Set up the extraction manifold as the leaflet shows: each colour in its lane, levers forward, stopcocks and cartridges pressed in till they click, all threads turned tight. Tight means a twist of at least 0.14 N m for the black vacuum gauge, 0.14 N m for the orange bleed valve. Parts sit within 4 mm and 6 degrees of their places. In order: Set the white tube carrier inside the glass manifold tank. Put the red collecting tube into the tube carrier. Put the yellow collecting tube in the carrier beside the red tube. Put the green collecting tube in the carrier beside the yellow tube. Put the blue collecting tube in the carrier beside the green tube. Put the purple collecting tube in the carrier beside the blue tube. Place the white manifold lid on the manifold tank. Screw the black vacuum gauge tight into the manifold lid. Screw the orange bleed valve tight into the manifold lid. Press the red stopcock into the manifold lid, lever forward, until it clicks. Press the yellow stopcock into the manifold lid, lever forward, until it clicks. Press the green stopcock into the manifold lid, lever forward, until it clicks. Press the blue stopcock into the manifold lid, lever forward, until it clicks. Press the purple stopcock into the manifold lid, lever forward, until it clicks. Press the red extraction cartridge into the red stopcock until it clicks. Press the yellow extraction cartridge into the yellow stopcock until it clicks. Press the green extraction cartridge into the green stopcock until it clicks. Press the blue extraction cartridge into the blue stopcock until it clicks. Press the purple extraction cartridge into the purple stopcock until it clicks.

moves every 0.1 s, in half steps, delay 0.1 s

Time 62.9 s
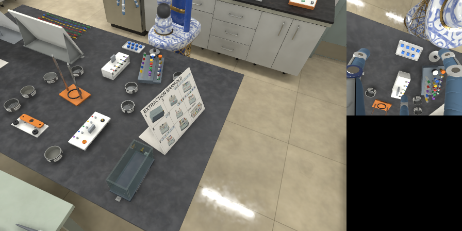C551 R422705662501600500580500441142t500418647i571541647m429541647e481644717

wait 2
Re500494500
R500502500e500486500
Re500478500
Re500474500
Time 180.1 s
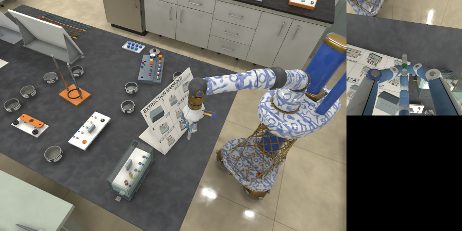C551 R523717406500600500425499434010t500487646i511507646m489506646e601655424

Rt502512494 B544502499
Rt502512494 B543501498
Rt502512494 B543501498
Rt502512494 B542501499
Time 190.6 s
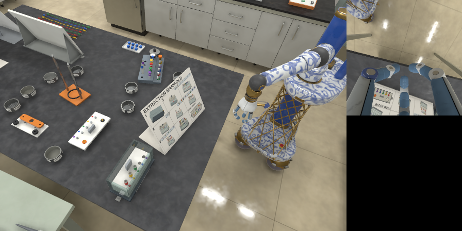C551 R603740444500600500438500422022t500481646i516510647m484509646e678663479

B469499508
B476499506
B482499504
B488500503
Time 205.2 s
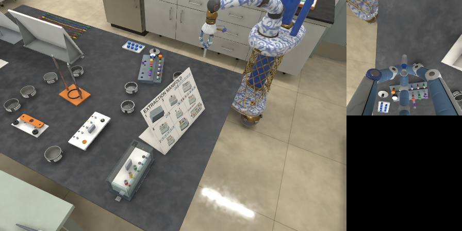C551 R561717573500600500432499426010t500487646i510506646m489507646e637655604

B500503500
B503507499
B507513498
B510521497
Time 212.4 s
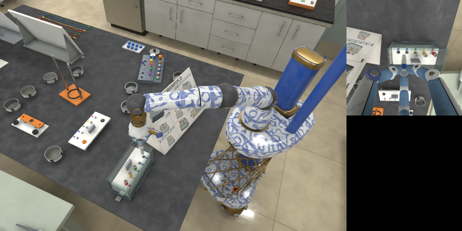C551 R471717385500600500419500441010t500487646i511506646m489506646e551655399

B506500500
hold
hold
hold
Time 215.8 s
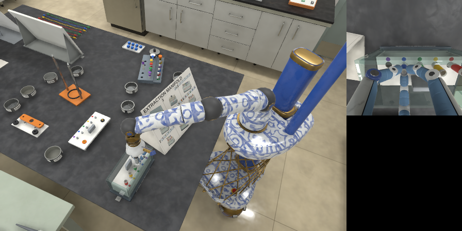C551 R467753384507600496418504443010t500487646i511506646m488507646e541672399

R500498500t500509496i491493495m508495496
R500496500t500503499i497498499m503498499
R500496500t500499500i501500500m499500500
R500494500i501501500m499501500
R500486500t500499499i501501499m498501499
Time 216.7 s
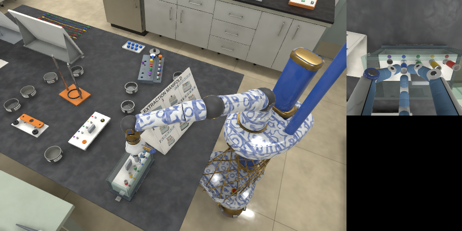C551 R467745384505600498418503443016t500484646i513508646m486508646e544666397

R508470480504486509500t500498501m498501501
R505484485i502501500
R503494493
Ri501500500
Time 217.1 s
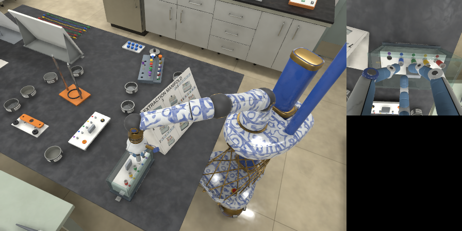C551 R468740381500600500422500437021t500481647i515509647m484509646e548663395

hold
hold
B497500501
B490500503
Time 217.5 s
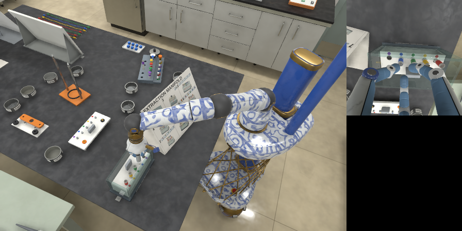C551 R468740381500600500422500438021t500481647i516509647m484509647e548663395

B483500505
B476500506
B470500508
B463500510
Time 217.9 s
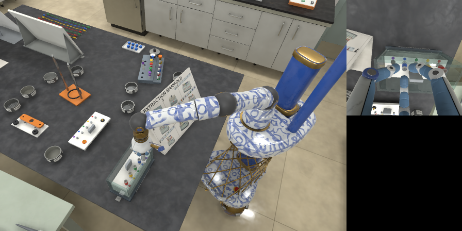C551 R476740383500600500423500436021t500481647i516509647m484509647e557663399

B457500512
B451500513
B446500514
B441500516
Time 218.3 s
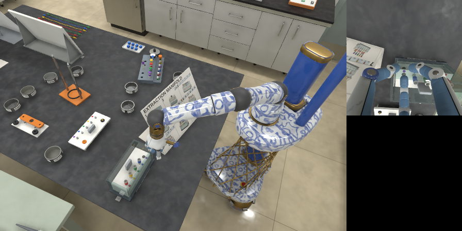C551 R494740389500600500425500434021t500481647i516509647m484509647e576663408

B437499517
B434499518
B431499519
B429500519
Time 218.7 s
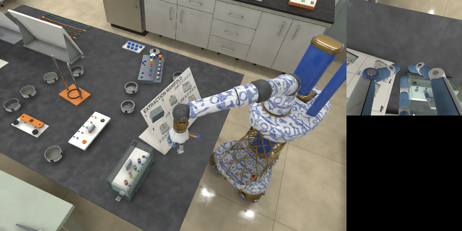C551 R520740398500600500429500430021t500481647i516509647m484509647e601663422

B427500519
B427499520
R500500502500498500500 B427499520
B428499519
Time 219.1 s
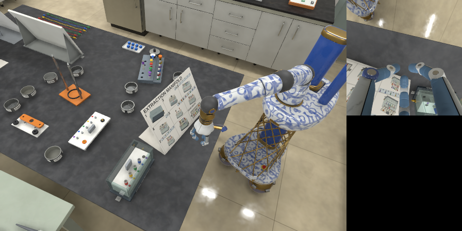C551 R549740410500600500433500426021t500481647i516509647m484509647e629663438

B429499519
B431499519
B434500518
B438500517
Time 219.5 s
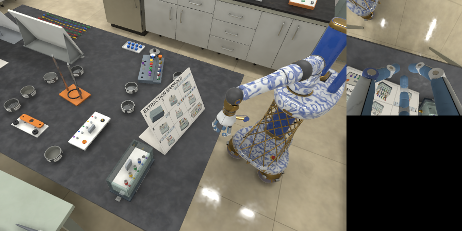C551 R576740423500600500438500421021t500481647i516509647m484509647e653663456

B442500515
B446500514
B451500513
B458499512
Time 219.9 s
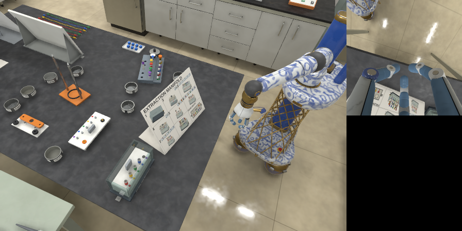C551 R597740435500600500442500419021t500481647i516509647m484509647e672663470

B464500510
B470500508
B477500506
B484500504
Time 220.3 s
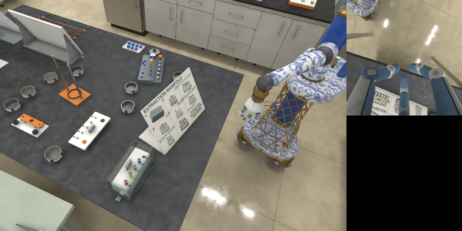C551 R610740443500600500444500417021t500481647i516509647m484509647e683663479

B491500502
hold
B498497500
B496492500
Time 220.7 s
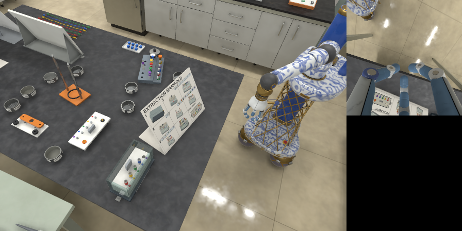C551 R612740444500600500445500417021t500481647i516509647m484509647e684663481

B494488500
B493485500
B491481500
B489476500
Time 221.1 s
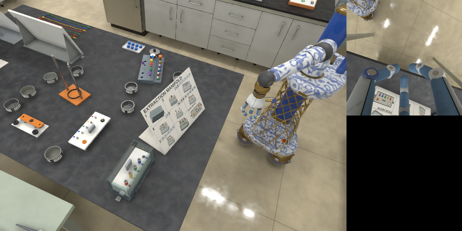C551 R610740450500600500445500417021t500481647i516509647m484509647e681663488

B486473500
B484470500
B483466499
B482463499
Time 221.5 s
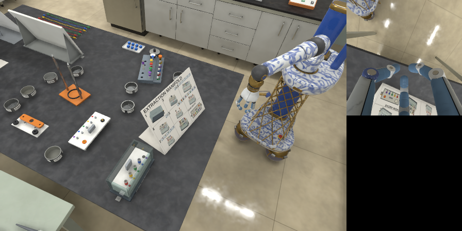C551 R604740462500600500445500417021t500481647i516509647m484509647e675663501

B480461500
B479459500
B478456499
B477454499
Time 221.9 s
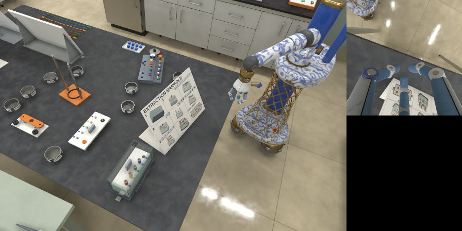C551 R596740480500600500444500417021t500481647i516509647m484509647e667663519

B476453500
B476452500
B476451500
B475451499
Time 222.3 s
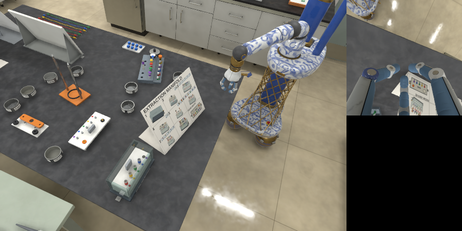C551 R587740501500600500444500417021t500481647i516509647m484509647e657663540

B475451499
B475451500
B476452500
B476453499
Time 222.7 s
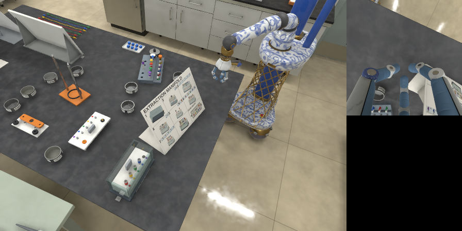C551 R577740523500600500444500417021t500481647i516509647m484509647e648663562

B477455499
B478457500
B479458500
B480460499
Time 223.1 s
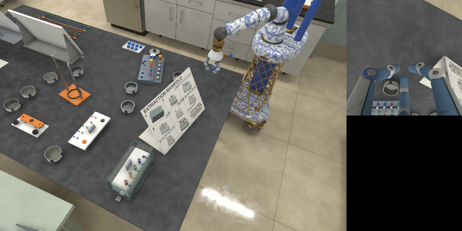C551 R568740543500600500444500417021t500481647i516509647m484509647e639663581

B482463499
B483467500
B485470500
B486473500
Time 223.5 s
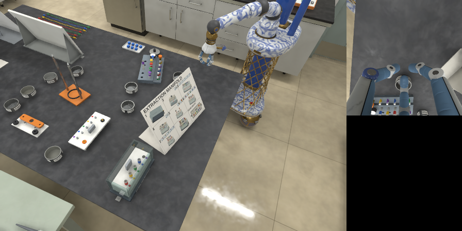C551 R561740559500600500444500417021t500481647i516509647m484509647e632663597

B488477500
B490481500
B493484500
B494488500
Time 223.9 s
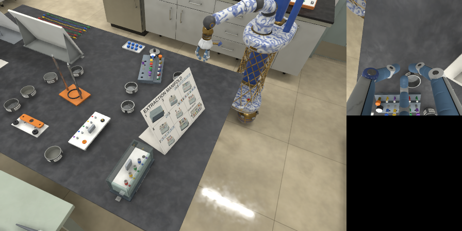C551 R557740569500600500444500417021t500481647i516509647m484509647e628663605

B496493500
B499497500
B502497499
B507492499
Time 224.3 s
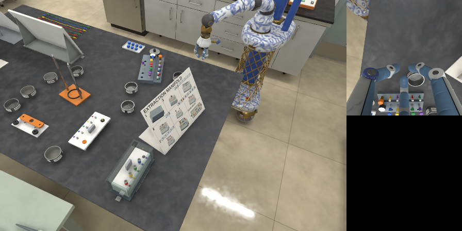C551 R555740572500600500444500417021t500481647i516509647m484509647e627663607

B513486500
B518480500
B522474499
B527469498
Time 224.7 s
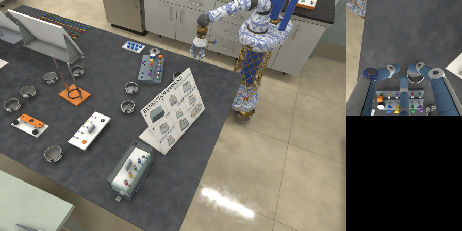C551 R546740571500600500444500417021t500481647i516509647m484509647e616663607

B532464498
B535460499
B537457499
B540455498
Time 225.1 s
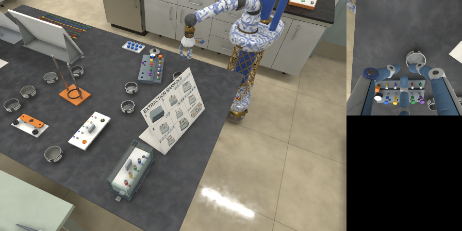C551 R524740572500600500443500418021t500481647i516509647m484509647e593663607

B541453498
B542452498
B542452498
B541453498
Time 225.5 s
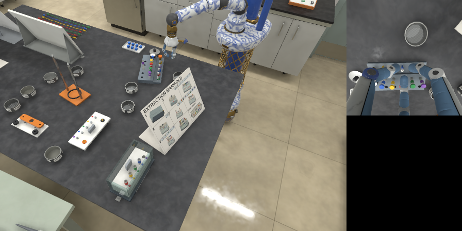C551 R496740572500600500443500418021t500481647i516509647m484509647e566663607

B539455499
B537458499
B534461498
B530466498
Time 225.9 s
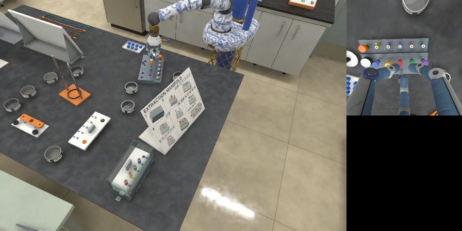C551 R471740572500600500443500418021t500481647i516509647m484509647e541663607

B526471499
B521476499
B516481500
B511487500
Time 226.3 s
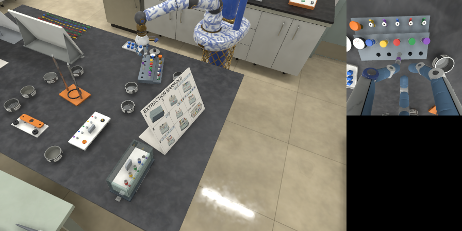C551 R454740572500600500442500418021t500481647i516509647m484509647e526663607

B506494500
hold
hold
hold
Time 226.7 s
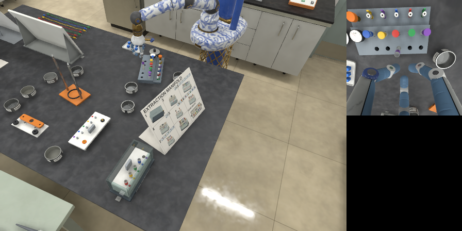C551 R451740572500600500442500418021t500481647i516509647m484509647e524663606

hold
hold
R508512511500498500500
R516524519500496500500
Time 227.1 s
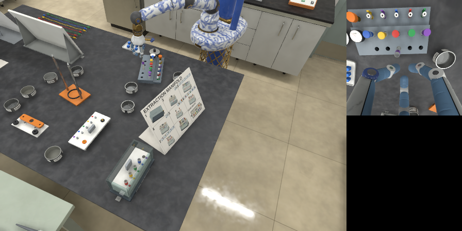C551 R451740572500600500442500418021t500481647i516509647m484509647e525662606

R521530522500496500500
R521526520500496500500
R511516514
hold
